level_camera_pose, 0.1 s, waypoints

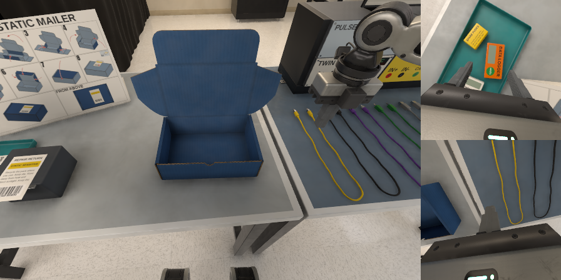R 275 312 324, 0 100 0, 100 0 2, 0. L -653 338 282, -44 88 -19, -35 3 94, 78. Base. Head -1 50. Camera 434, 0 76 65, 100 0 0
R569578331500600500600500502000 L337584321456588481465503594078 B500500500 E500500

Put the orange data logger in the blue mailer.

L329594321455587478456500590078 E496497
